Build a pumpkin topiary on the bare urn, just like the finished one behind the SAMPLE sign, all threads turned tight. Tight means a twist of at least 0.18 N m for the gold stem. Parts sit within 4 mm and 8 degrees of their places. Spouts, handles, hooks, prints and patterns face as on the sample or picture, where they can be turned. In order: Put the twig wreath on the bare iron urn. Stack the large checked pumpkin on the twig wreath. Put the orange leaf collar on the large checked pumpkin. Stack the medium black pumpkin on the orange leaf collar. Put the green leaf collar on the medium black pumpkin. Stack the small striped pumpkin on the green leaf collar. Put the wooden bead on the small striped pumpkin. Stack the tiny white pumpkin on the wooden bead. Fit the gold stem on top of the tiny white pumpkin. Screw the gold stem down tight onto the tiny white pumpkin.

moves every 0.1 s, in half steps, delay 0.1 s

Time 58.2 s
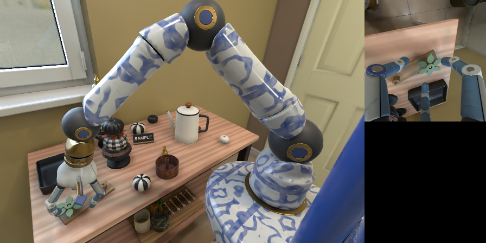C528 R429612336472596500404472501074t500454646i539523646m461522646e508502355

R500530500
R500522500t500502500i498498500m502499500
R497510500t500505500i496497500m504498500
R496502501t500507500i496497500m504498500
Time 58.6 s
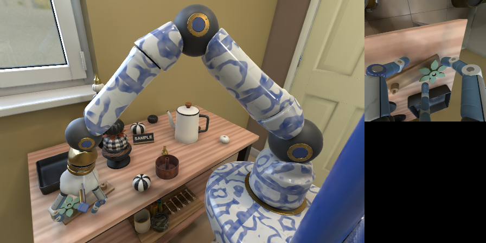C528 R429619336473596500404473501074t500455646i539523646m461522646e505504354

R494498500t500505500i496498500m504498500
R496498501t500506500i494497500m506497500
R494498500i491495500m509495500
R494498500t500504500i496497500m504498500
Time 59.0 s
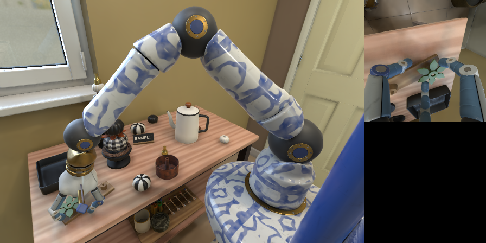C528 R428619336473596500404473501061t500462646i533519647m466519646e505505354

Rt500504500i496498500m504498500
Rt500501500i498499499m502499499
Rt500503499i493497498m507497498
Rt500503499i492496498m508496498
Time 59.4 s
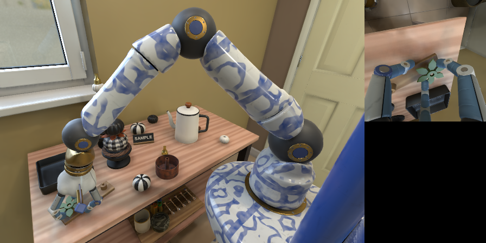C528 R428619336473596500404473501052t500467646i530517647m469517647e504506354

Rt500504499i491496498m509496498
hold
hold
hold
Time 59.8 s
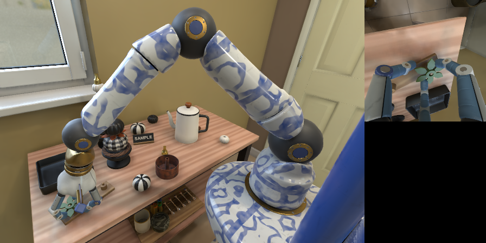C528 R428619336472596500404472501047t500470645i529514646m471514646e504506354

hold
R500490500
R500476503
R499454508501502504500
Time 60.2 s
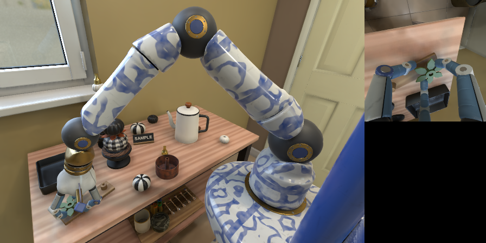C528 R428617336472596500404472500046t500471645i529514646m471514646e505505354

R497436518501504510500
R498420531503508519500
R497408545504510526500
R497404548504512529500
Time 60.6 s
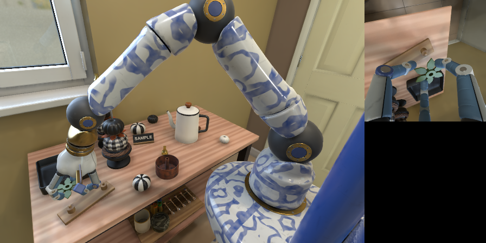C528 R427603341463593503407463504046t500471645i529513646m471514646e512497354

R498404552503512527500
R499404554501512523500
R501404555500512518500
R502406554499512511500
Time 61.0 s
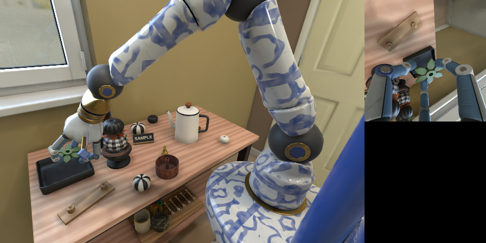C528 R426582353447584508417446511046t500471645i529513646m471514646e527487353

R505404554498512507500
R508404557497512500500
R511406557495510494500
R515410559494510487500
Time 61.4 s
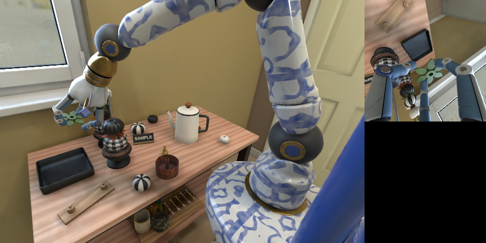C528 R427561365445583512420444519046t500471645i529513646m471514646e538482355

R521414564494512481500
R527420570493514477500
R535432576493512471500
R540460576493512471500
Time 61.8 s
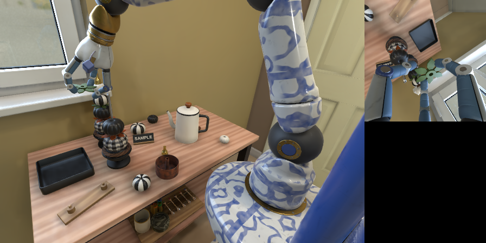C528 R433544378458590511415457529046t500471645i529513646m471514646e540481358

R543486574495512473500
R532508552497508481500
R517520528
R508516512
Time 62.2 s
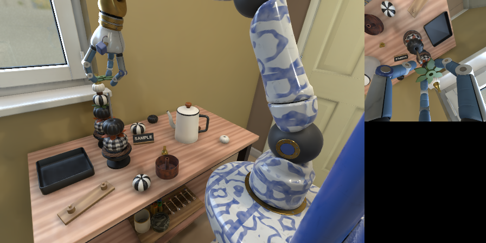C528 R441541391473596510411472536046t500471645i529513646m471514646e537484363

R503508503502500499500
hold
hold
hold
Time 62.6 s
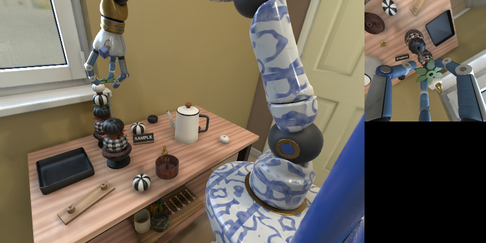C528 R442543392474596510411472536046t500471645i529513646m471514646e537484364

R504508499501500502500
R507518499501500504500
R510524499500502506500
R507526499
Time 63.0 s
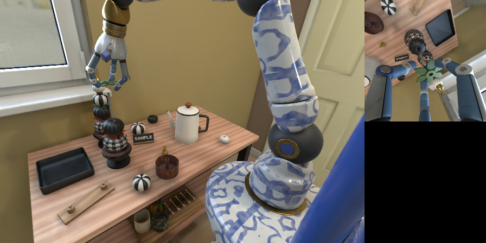C528 R443545392472595511411470536046t500471645i529513646m471514646e538484363

R504524499500500503500
R502520499
R501514502
R498512504
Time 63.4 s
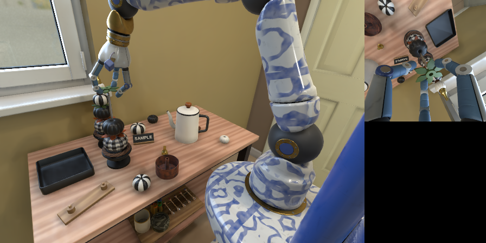C528 R443550391471595511412469536046t500471645i529513646m471514646e540483362

R497510505
R498510504
R500508503
R500510500
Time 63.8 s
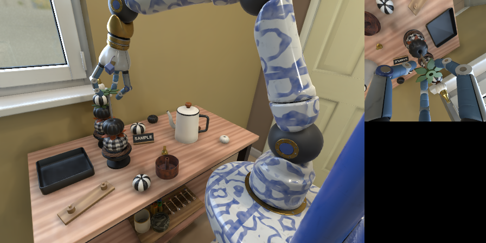C528 R443553392471595511412469536046t500471645i529513646m471514646e539483363

R502512499
R502516499
R502518499
R500524500501500502500e501502507
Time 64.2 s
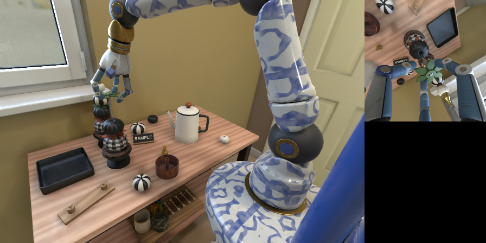C528 R443556392471595511412469536046t500471645i529513646m471514646e539483363

R500538500504500505500
R501552502504500507500
R502562499504500507500
R502562499502500506500
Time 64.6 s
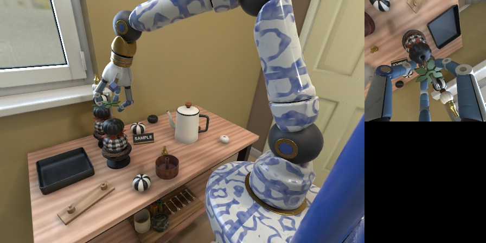C528 R443565392467594513413465535046t500471645i529513646m471514646e539483364

R500556500
R500548500501500502500
R500534500
R500520500
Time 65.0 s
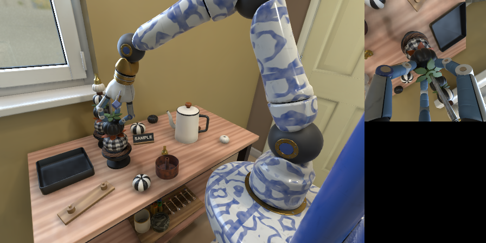C528 R443576392465593514414463535046t500471645i529513646m471514646e537485365

R500510500
hold
hold
R500500500
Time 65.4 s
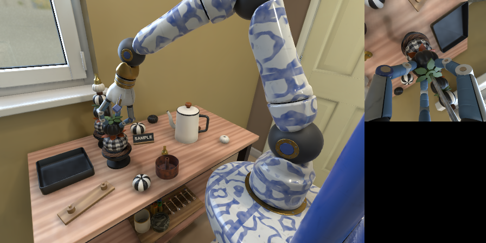C528 R443578392465593514414463535046t500471645i529513646m471514646e536485366

hold
R503502500t500496501i496501499m504501499
R504502499t500489501i504506500m496506500
R504502499t500485502i509509501m491509501
R504502499t500488501i510508500m491508500
R504502499m493505500
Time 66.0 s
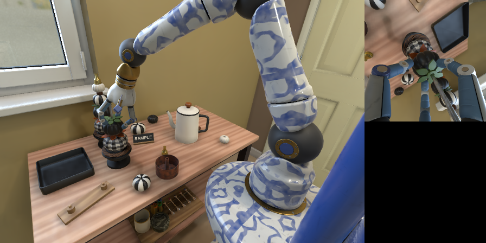C528 R444579392465593514414463535059t500461646i532518646m467518646e537485366

R506502498i503502500m497502500
Rm499500500
R502498499
R502488499
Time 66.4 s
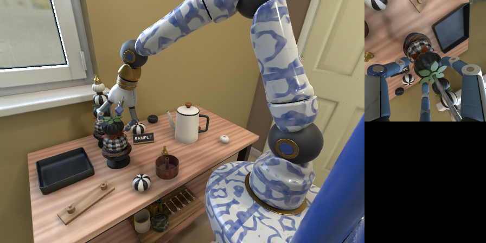C528 R445579391465593514414462535074t500455647i539523647m461523647e537485365

R506478498
R525468492500502500500
R545470484499504498500
R558500473497506497500
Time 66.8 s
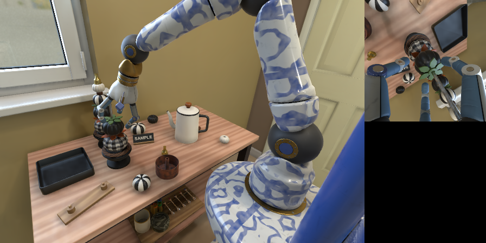C528 R447575391465593514414462535074t500455647i539523647m461523647e541483363

R562538464499508496500
R555564457499508496500
R547572451497508497500
R539574447497510497500
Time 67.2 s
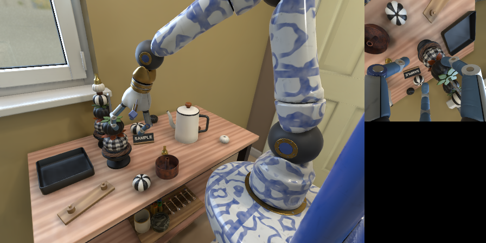C528 R459581383468593515416464540074t500455647i539523647m461523647e547479356

R536572444499510496500
R537570436498510494500
R535566434498508494500
R529560440497508497500
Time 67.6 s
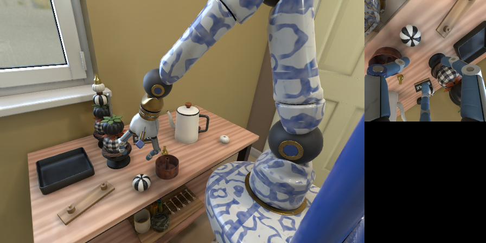C528 R467596371471594516418467546074t500455647i539523647m461523647e543480353

R522554449499506498500
R515542466499504498500
R508530482
R503516495
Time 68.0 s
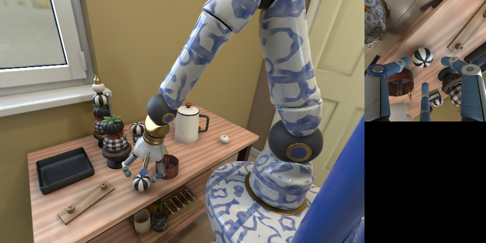C528 R472608360474595516419469550074t500455647i539523647m461523647e536482349

hold
hold
hold
hold
R497510503
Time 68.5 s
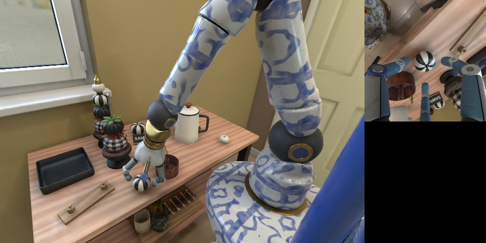C528 R473610360474595516419469550074t500455647i539523647m461523647e534482348

R494524505
R491536508
R489540509
R492536507
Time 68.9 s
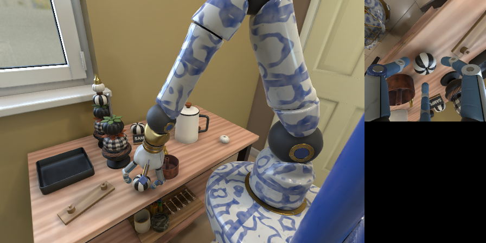C528 R471614361474595516419469550074t500455647i539523647m461523647e530484348

R494528505t500503500i498499500m502499500
R497516503t500502500i497498500m503498500
Rt500506499i492495499m508495499
R498506501t500510498i486492497m513492497
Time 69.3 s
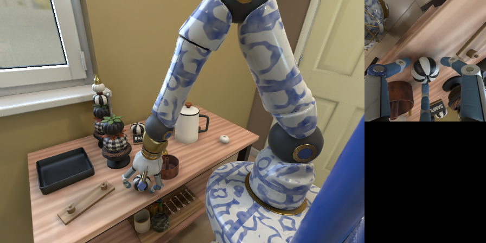C528 R470620362474595516419469550071t500457646i538522647m462522647e523488345

Rt500514497i483490495m517490495
R498502501t500512498i485492496m515492496
Rt500510499i488493497m512494497
Rt500508499i490494498m511495498
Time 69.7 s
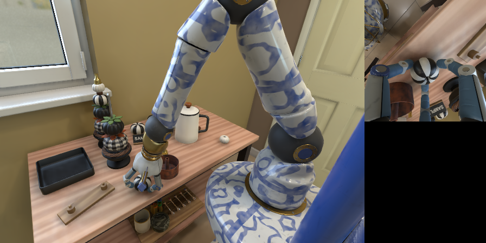C528 R470621362474595516419469550054t500464645i530517645m469517645e523488345

Rt500508499i489493497m512494497
Rt500510498i486491496m514492496
Ri485491495m515491495
Rt500511497
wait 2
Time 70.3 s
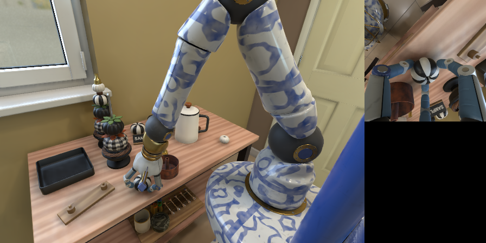C528 R470621362474595516419469550054t500465645i530518646m469517646e523488345

R497488503
R494472502
R487446503500500503500
R477424504501498504500
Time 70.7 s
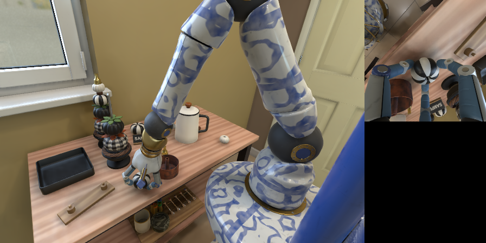C528 R469617362474595516419469550054t500465646i530518646m469517646e525487347

R466410506501494507500
R457406506499494508500
R453404507499494508500
R451402508501494507500
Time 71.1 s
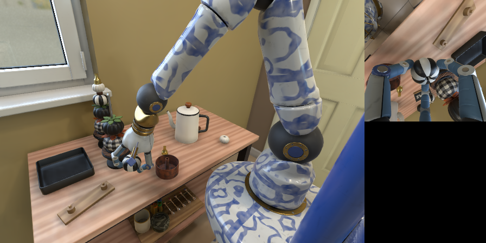C528 R461598363468594516419465548054t500465646i530518646m469517646e537481352

R454402511500494506500
R455402513500494506500
R459402517500494503500
R462400520501494502500
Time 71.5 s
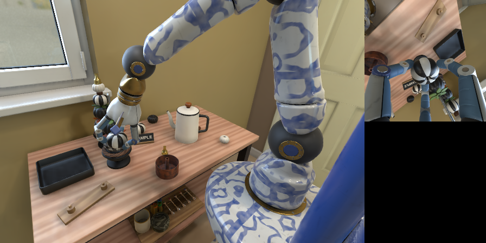C528 R452577366464592514419461544054t500465646i530518646m469517646e545479352

R465402523502494499500
R467402529502494499500
R469406538500496497500e490506522
R474408547500496494500
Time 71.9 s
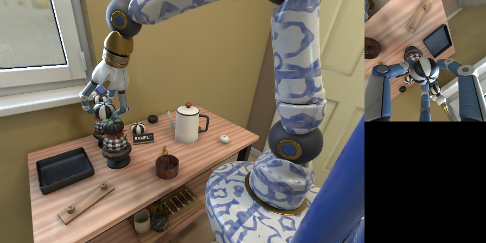C528 R444556371464592513417462540054t500465646i530518646m469517646e546479353

R478412560502496493500
R480424568502494493500m515493495
R485446577499496493500
R492468579499496493500
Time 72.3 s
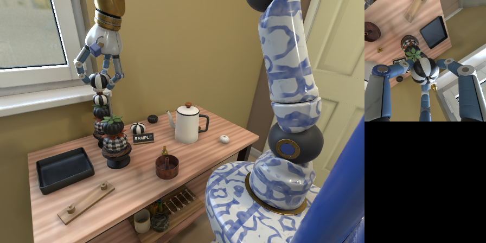C528 R440538384469594512413466537054t500465646i530518646m470518646e541482359

R498494561502498496500
R499508538
R499510517
hold
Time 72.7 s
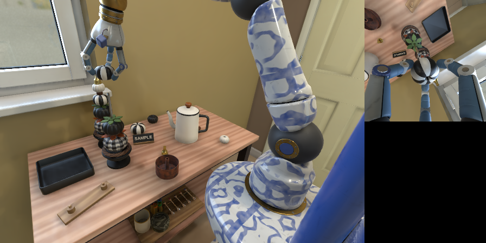C528 R440537395471595511412469536054t500465646i530518646m470518645e536485366

R500502500
hold
hold
hold
R502510496
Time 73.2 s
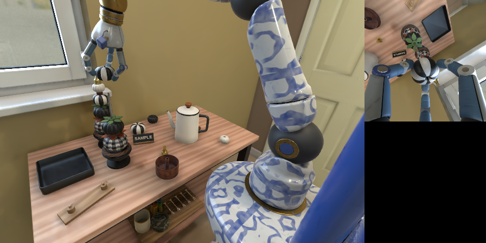C528 R439537395471595512412469536054t500465646i530518646m470518645e536485366

R503522492
R504530489
R503532492
R502528496
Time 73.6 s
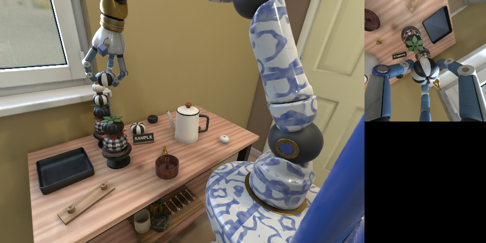C528 R440542394471595512412469536054t500465646i530518646m470518645e537485365

R502522499
R500516500
R500512500
R500510500
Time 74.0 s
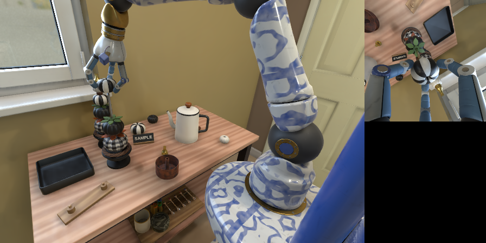C528 R440547393471595512412469536054t500465646i530518646m470518645e537485365

R500512500
R500514500
R501518502
R501522502
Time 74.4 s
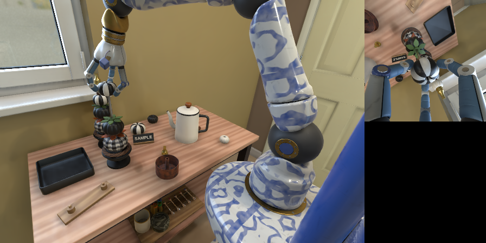C528 R440550393471595512412469536054t500465646i530518646m470518645e537485365

R500530500
R500548500
R500564500
R500568500
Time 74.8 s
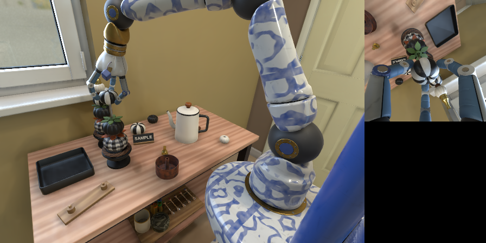C528 R440558393471595512412469536054t500465646i530518646m470518645e536485366

R500562500
R500546500
R500530500
hold
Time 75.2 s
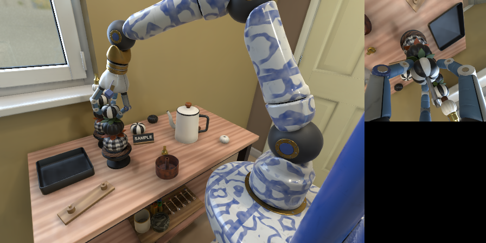C528 R440570393471595512412469536054t500465646i530518646m470518645e534487368

R502502499
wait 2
Rt500509498i489494497m511494497
R500498500t500503499i496498499m504498499
R500496500t500499500i501500500m499500500
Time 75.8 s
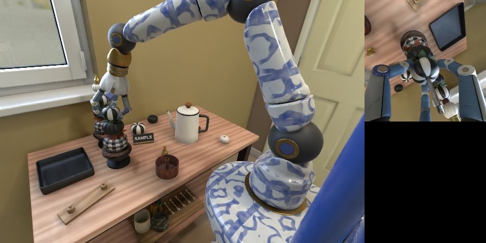C528 R440571393471595512412469536054t500465646i530518646m469518646e534487368

R500496500t500499500i501500500m499501500
Rt500498500i501501500m499501500
R501496502t500498500i502501500m498501500
R503486500t500494500i506503500m495503500
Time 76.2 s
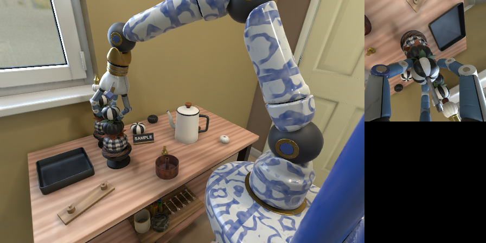C528 R440571393471595512412469536059t500462646i532519646m468519646e534487368

R509474498t500501501i498499501m501499501
R517450498502496499500t500508501i492495501m507496501
R527428503505494496500t500511500i490494500m510494500
R534412508506492498500t500502500i498499500m501499500
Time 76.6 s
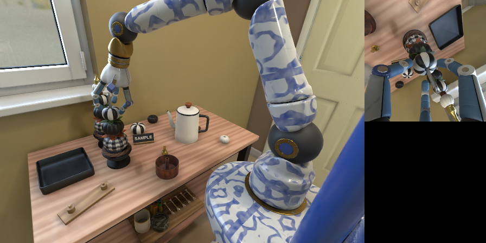C528 R443563393471595512411469534053t500465647i530517647m470518647e537485366

R538406509507490496500t500505499i493496498m507496498
R541404517506488495500t500502500i498499500m502499500
R544408523506488495500t500504500i497498500m504498500
R548412533506488495500t500502500i497499500m502499500
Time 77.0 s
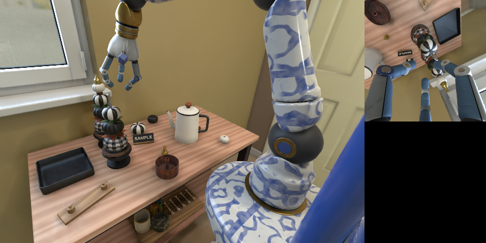C528 R451543396473595514408470526042t500470646i524514646m475514646e544481361

R553416539507488496500t500506498i491495497m508495497
R555424547506488495500t500501500i499499500m501500500
R559430552508488493500t500504499i496497498m504498499
R562436558508486493500t500498501i505503501m497502502
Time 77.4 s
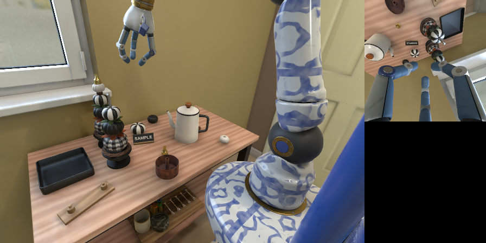C528 R462525405474595517405472516033t500474646i520511645m479512645e550479358

R564444561506486495500
R569452567506488495500t500498501
R572460570506488495500i502501501
R572470570505488493500
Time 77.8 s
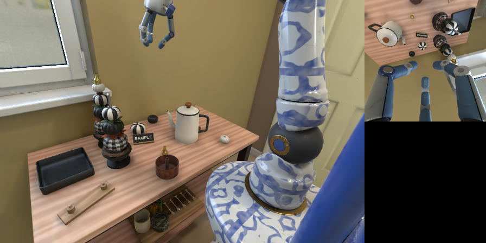C528 R477514418476595518403475505038t500473646i524514646m477513646e554478359

R572478573505488493500
R573490574505488493500
R576498574505488493500e518506529
R576508574503488495500
